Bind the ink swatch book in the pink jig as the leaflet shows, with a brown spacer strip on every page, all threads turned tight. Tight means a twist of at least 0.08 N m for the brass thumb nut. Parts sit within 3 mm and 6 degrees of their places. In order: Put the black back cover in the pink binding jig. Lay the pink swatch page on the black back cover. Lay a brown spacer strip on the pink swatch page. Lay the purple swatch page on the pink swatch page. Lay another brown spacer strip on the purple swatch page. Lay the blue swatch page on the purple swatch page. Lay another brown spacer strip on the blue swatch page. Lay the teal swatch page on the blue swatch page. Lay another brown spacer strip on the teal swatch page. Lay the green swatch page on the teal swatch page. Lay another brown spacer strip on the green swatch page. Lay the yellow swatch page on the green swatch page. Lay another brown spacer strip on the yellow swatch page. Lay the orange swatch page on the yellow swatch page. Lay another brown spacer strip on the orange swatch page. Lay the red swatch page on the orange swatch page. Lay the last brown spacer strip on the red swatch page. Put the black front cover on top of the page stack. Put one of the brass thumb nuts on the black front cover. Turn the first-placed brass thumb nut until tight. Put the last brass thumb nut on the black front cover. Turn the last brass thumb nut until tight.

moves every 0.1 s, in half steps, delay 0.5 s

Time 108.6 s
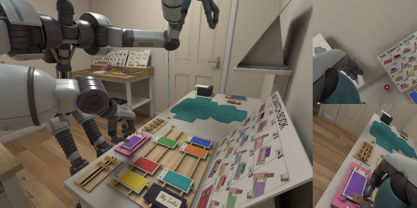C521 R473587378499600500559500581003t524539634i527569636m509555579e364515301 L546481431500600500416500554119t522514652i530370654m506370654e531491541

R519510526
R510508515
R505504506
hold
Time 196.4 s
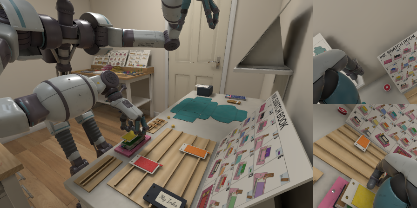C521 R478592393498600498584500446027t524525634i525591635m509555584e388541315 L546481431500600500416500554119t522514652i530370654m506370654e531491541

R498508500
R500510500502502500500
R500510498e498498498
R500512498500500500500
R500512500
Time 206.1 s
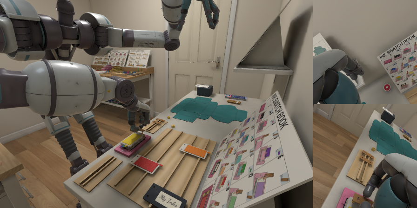C521 R485592403499600497561503579003t524539634i527569636m509556579e393510305 L547482431500600500416500554119t522514652i530370654m506370654e531491541

hold
R502504500502502500500
R502502500
R500504502
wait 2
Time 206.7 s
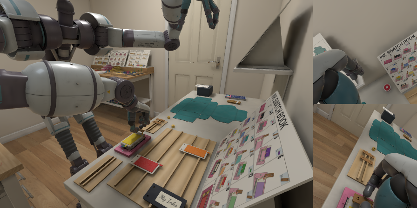C521 R485593402499600497562503579003t524539634i527569636m509556579e393510305 L546481431500600500416500554119t522514652i530370654m506370654e531491541

R500502498
R500504498
R500506500
hold
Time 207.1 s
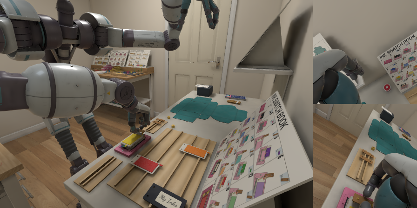C521 R485593403499600498562502578003t524539634i527569636m509556579e393511305 L546481431500600500416500554119t522514652i530370654m506370654e531491541

hold
hold
R500506498
R500512498
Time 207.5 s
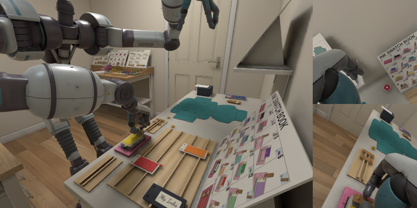C521 R485594403499600498562502578003t524539634i527569636m509556579e393511305 L546481431500600500416500554119t522514652i530370654m506370654e531491541

hold
hold
hold
Rt501504499i501497499
Rt500501500i500499500
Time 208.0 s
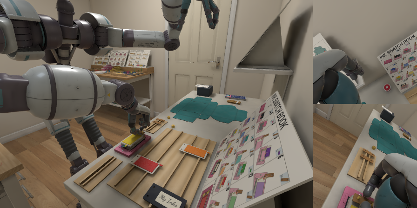C521 R485595402499600498562502578003t524539634i527569636m509556579e393512305 L546481431500600500416500554119t522514652i530370654m506370654e531491541

Rt500499500i500501500
hold
Rt500498500i500502500
Rt500497500i499507500m500499505
Rt500494500i498510500m500500507
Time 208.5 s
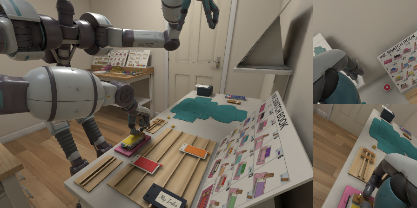C521 R485596402499600498562502578003t524539634i527569636m509556579e393512305 L546481431500600500416500554119t522514652i530370654m506370654e531491541

Rt500492500i498512499m500500507
Rt501491500i499511499m499500507
Rt500490502i499511500m499499506
Rt497490507i498511502m500499505
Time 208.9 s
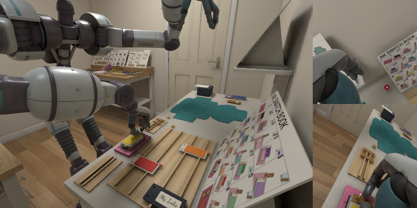C521 R485596402499600498562502578005t524537634i527571636m509556579e393512305 L546482431500600500416500554119t522514652i530370654m506370654e531491541

Rt496493508i498509506m500500503
Rt498496505m500500502
Rt501494504
Rt501494503
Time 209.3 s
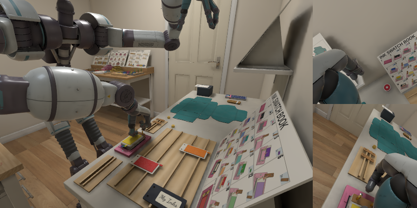C521 R485596402499600498562502578021t524528634i525585635m508555588e393512305 L546481431500600500416500554119t522514652i530370654m506370654e531491541

Rt501493503
R498506498t499492503
R498504496500500500500t497492502
R498494496t497491502e500488498
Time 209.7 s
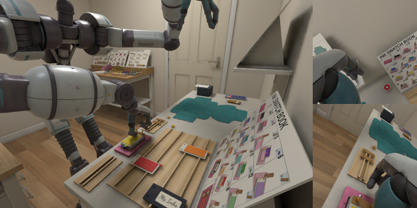C521 R485595403499600497563503578031t522523640i523596641m508554593e393512305 L546481431500600500416500554119t522514652i530370654m506370654e531491541

R500476496
R510462495502498500500t502497500
R525462489t503503498
R550474477502496500500t503506496
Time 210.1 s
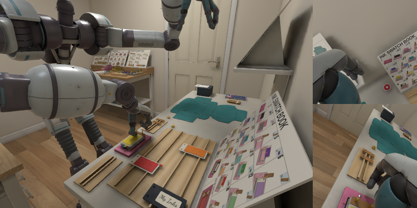C521 R485594403499600497562503578033t522522642i523596641m508554593e394512305 L546482431500600500416500554119t522514652i530370654m506370654e531491541

R573486465
R588496457502496500500e544492514
R596500452500496500500
R598500452500496500500
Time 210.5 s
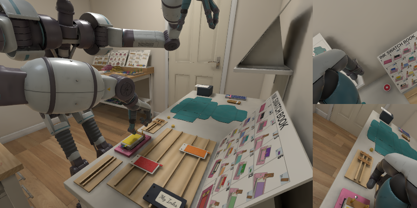C521 R486589402499600497562503578040t521514643i523596641m508554593e394508305 L546481431500600500416500554119t522514652i530370654m506370654e531491541

R594500453502496500500
R594502453502496498500e551510527
R594502453500496498500e555508529
R588504457500496498500e555512533
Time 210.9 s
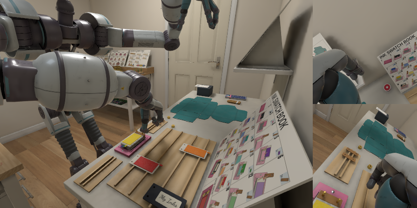C521 R502586394499600498560502580034t523520639i523596641m508554593e400506306 L546482431500600500416500554119t522514652i530370654m506370654e531491541

R579514462500496498500e550520533
R565520469500496498500e541520532
R544534478e533524527
R525538486
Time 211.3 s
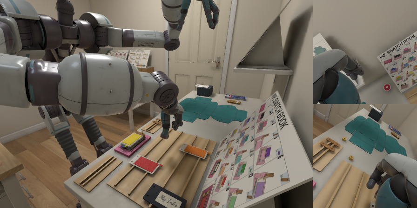C521 R522586384499600500557501582034t523520639i523596641m508554593e411508311 L546481431500600500416500554119t522514652i530370654m506370654e531491541

R511536493498498498500
R504522498
R500510500
R500502500
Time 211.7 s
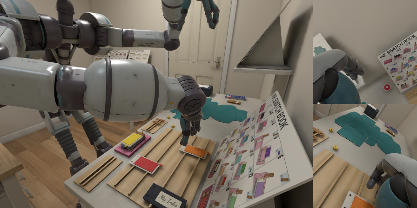C521 R537589376499600500554500584034t523520639i523596641m508554593e422512318 L547482431500600500416500554119t522514652i530370654m506370654e531491541

hold
hold
R500518502500502500500
R500532504502502500500
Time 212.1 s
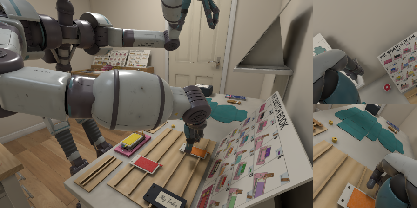C521 R540596375499600500553501585034t523520639i523596641m508554593e424516322 L546481431500600500416500554119t522514652i530370654m506370654e531491541

R499534506502502500500
R500522504
R500514502
R500510500
hold
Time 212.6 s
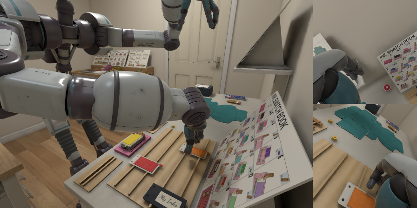C521 R540598375499600500554501584034t523520639i523596641m508554593e424517322 L546481431500600500416500554119t522514652i530370654m506370654e531491541

hold
Ri500500499
hold
Rt501502497i501499497
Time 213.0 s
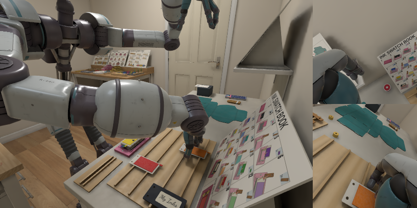C521 R540602376500600500554500584034t523520639i523595641m508554593e424520323 L546481431500600500416500554119t522514652i530370654m506370654e531491541

Rt501505495i501496495
Rt501505495i501495496
Rt500501500i500499500
Rt499500502i500498501m500500499
Rt499501503i500497501m500500496
hold
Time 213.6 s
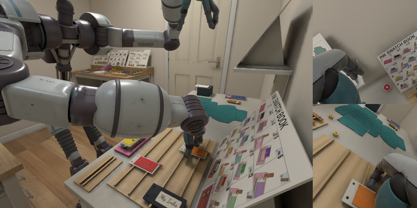C521 R540602376500600500554500584034t523521638i524595639m508554593e424521323 L546482431500600500416500554119t522514652i530370654m506370654e531491541

Rt501503499i501497498m500500496
Rm500500496
R500500500e502492498
R500498500m500500497
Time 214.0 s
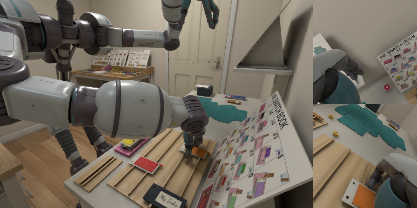C521 R540603376500600500554500584030t524523636i524593637m508554593e424521323 L546481431500600500416500554119t522514652i530370654m506370654e531491541

hold
R498498500t500503497i500497499
hold
R500496500
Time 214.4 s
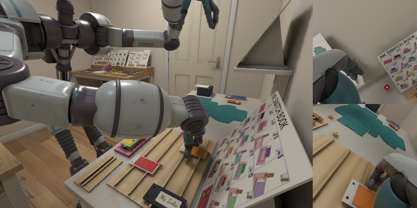C521 R540602376500600500554500584029t524524636i525592636m508554587e424521323 L546481431500600500416500554119t522514652i530370654m506370654e531491541

Rt501504499i501496499
hold
hold
R500492500
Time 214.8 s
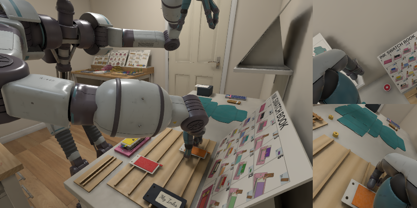C521 R540602376500600500554500584027t524525635i525591636m508554585e425519323 L546481431500600500416500554119t522514652i530370654m506370654e531491541

R498482500500502500500
R494466501498516500500
R486454501498530500500
R467448507498540500500e457440456
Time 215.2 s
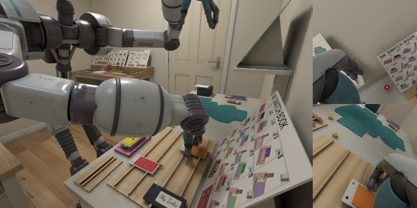C521 R540601376500600500554500584027t524525634i525591635m508554585e425519323 L546481431500600500416500554119t522514652i530370654m506370654e531491541

R447456511500546500500e447434453
R433470515500548500500e435466456
R425484517500546500500e424518465
R420498520500548500500e419552474
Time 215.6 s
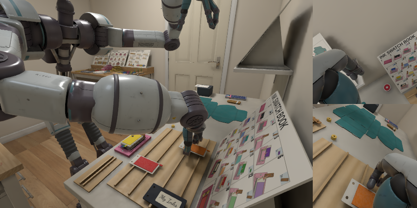C521 R539598376499600500558501581027t525525634i525591635m508554585e423517321 L547482431500600500416500554119t522514652i530370654m506370654e531491541

R417496518498552500500e426548481
R415498518498556500500e434540486
R414500521498556500500e445540493
R412502521498556500500e456540500
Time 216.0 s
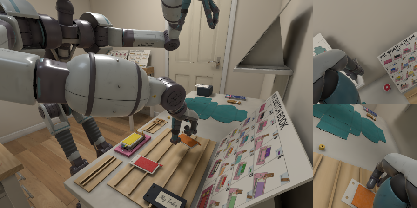C521 R530588378500600499581501559027t525525634i525591635m508554585e413506312 L546481431500600499416500554119t522514652i530370654m506370654e531491541

R411502519496556502500e466540503
R413502519496556502500e479540508
R417502518496554502500e489540511
R423504518496550502500e497540514
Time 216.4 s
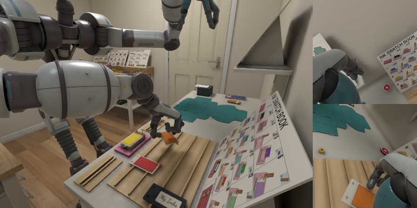C521 R512588382500600498597501525027t524525634i525591635m508554585e397515307 L546481431500600500416500554119t522514652i530370654m506370654e531491541

R433504515496544504500e504536516
R445508513496536504500e508534515
R463512510496526504500e512526515
R477514506496516504500e511520511
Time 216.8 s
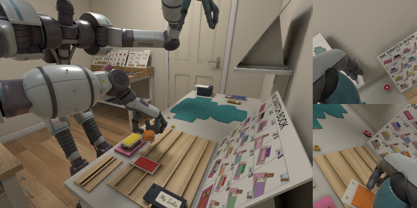C521 R494588386500600498599500485027t524525634i525591635m508554585e388524307 L546481431500600500416500554119t522514652i530370654m506370654e531491541

R488510503498508502500e509510509
R494508501498504502500
hold
hold
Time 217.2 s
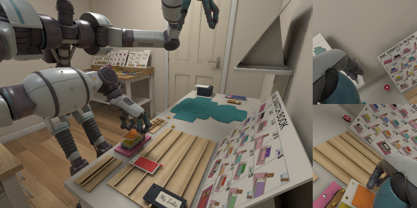C521 R480588389499600498589500454027t524525634i525591635m508554585e386531310 L546481431500600500416500554119t522514652i530370654m506370654e531491541

hold
R507504509500502500500
R514506519502504500500
R512508517502504500500
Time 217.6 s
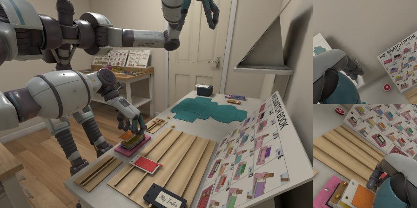C521 R476590390498600497585500447027t524525634i525591635m508554585e387534312 L547482431500600500416500554119t522514652i530370654m506370654e531491541

R507508509
R502508504
R500508502
R500508500
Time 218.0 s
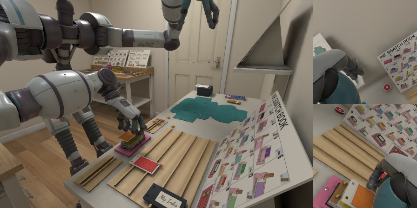C521 R477590391498600497584500446027t524525634i525591635m508554585e388534312 L546481431500600500416500554119t522514652i530370654m506370654e531491541

R500510500
hold
hold
R500500500
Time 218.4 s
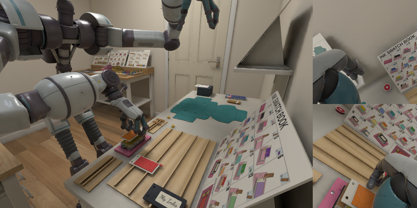C521 R478592393498600498583501445027t524525634i525591635m508554585e391537314 L547482431500600500416500554119t522514652i530370654m506370654e531491541

hold
hold
R500504500502502498500
R500506500
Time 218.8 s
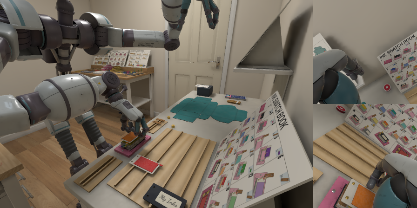C521 R478593393498600498583501445027t524525634i525591635m508554585e391538314 L546482431500600500416500554119t522514652i530370654m506370654e531491541

R498508500
R500508500
R500510500
R500510500
R500498500
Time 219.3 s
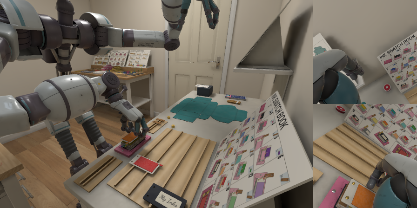C521 R478594393499600499583500444027t524525634i525591635m508554585e390538315 L547482431500600500416500554119t522514652i530370654m506370654e531491541

hold
hold
R500502500
hold
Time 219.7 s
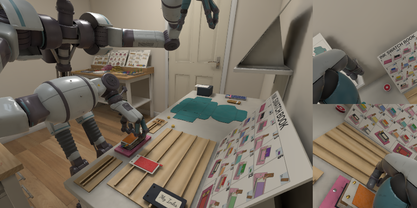C521 R478595393499600499583500444027t525525634i525591635m508554585e389539315 L546481431500600500416500554119t522514652i530370654m506370654e531491541

hold
R500502498498498500500
R498500498
R500500500
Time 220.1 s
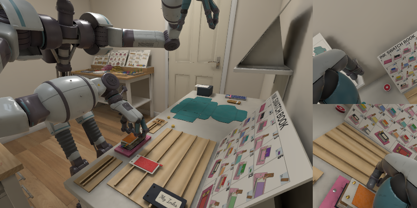C521 R478595393499600499583500444027t525525634i525591635m508554585e389539315 L547482431500600500416500554119t522514652i530370654m506370654e531491541

hold
hold
R498500502
hold
R500500500
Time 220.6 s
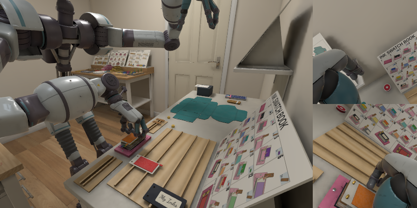C521 R478595393499600498583500445027t525525634i525591635m508554585e389539315 L547482431500600500416500554119t522514652i530370654m506370654e531491541

hold
hold
hold
R500502498
R500508498
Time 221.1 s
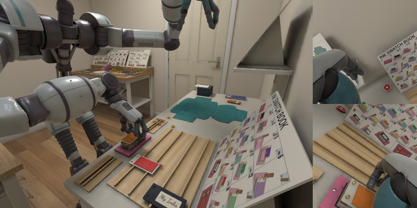C521 R478595393499600498583500445027t525525634i525591635m508554585e390539315 L546481431500600500416500554119t522514652i530370654m506370654e531491541

R500508500
hold
hold
R500502500
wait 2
Rt501503499i500497499
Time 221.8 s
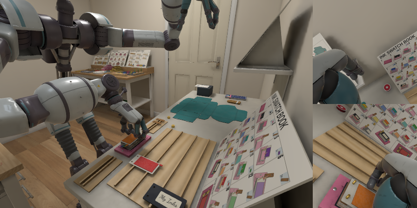C521 R478596393499600498583500445027t525525634i525591635m508554585e389539315 L546482431500600500416500554119t522514652i530370654m506370654e531491541

Rt500501500i500499500
Rt500499500i500501500
hold
Rt500498500i500502500
hold
Rt499496503i499503504
Rt499497504i499503504m500500503
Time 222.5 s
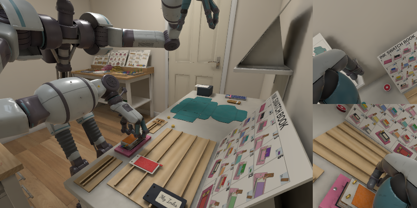C521 R478596393499600498583500445027t525525634i525591635m508554585e389539315 L546481431500600500416500554119t522514652i530370654m506370654e531491541

Rm500500506
Rt498500502m500500506
R500498500t499500501m500500505
R500494500
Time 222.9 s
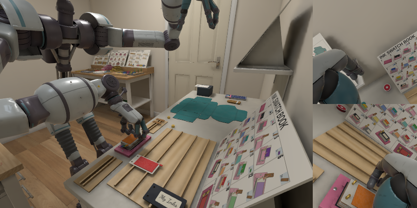C521 R478596393499600498583500445029t525524634i525592635m508554585e389539315 L546481431500600500416500554119t522514652i530370654m506370654e531491541

R500490500t501500500
R500482500
R502472502500498500500
R509464513500482500500e511472489
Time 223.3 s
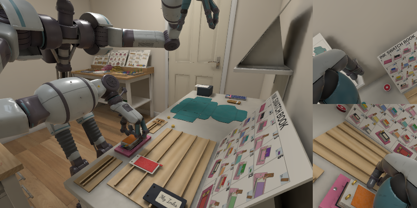C521 R478596393499600498583500445034t523521638i524596639m508554590e389539315 L546481431500600500416500554119t522514652i530370654m506370654e531491541

R517462530500464500500e517462486
R529472549502450500500e525466491
R537486565502442500500e534476499
R541494572502440500500e543480504
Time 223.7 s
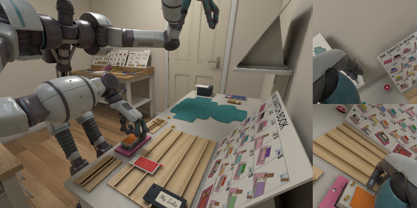C521 R478594393499600498583500445034t523521638i524596639m508554592e389539315 L546482431500600500416500554119t522514652i530370654m506370654e531491541

R543496574504440500500e545478508
R541498574504440500500e547476509
R541500572504440500500e552474513
R541502572504440500500e556474517
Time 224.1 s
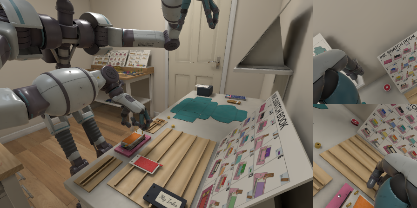C521 R482587399499600498594500465034t524521638i524596639m508554592e393533313 L546481431500600500416500554119t522514652i530370654m506370654e531491541

R543500572504440500500e562470520
R543504572504440500500e567468524
R541512568504442500500e567468528
R532526555504448500500
